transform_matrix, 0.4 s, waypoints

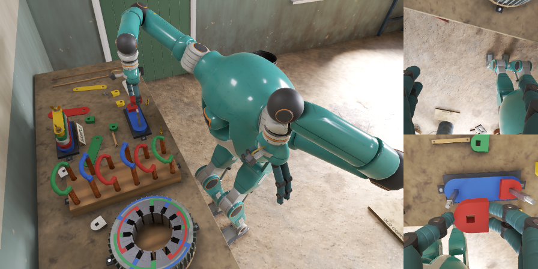R 354 -273 158, 0 0 -100, -18 -98 0, 41, tips 0 -29 145, 12 29 146, -12 29 147. L 269 357 271, 0 0 -100, 0 -100 0, 126, tips 0 75 145, 12 -74 147, -12 -74 147. Base. Camera 662 615 846, -42 -58 -70, -82 56 3
right matrix: 0.983 -0.185 -0.004 0.354 -0.185 -0.983 0.000 -0.273 -0.004 0.000 -1.000 0.158; gripper: 0.041; thumb: 0.000 -0.029 0.145; index: 0.012 0.029 0.146; middle: -0.012 0.029 0.147
left matrix: 1.000 0.000 0.000 0.269 0.000 -1.000 0.000 0.357 0.000 0.000 -1.000 0.271; gripper: 0.126; thumb: 0.000 0.075 0.145; index: 0.012 -0.074 0.147; middle: -0.012 -0.074 0.147
base: 0.000 0.000 0.000

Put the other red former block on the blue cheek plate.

right matrix: 0.983 -0.185 -0.004 0.368 -0.185 -0.983 0.001 -0.242 -0.004 0.000 -1.000 0.153; gripper: 0.027; thumb: 0.000 -0.013 0.141; index: 0.012 0.017 0.144; middle: -0.012 0.016 0.144
base: -0.001 0.000 0.000
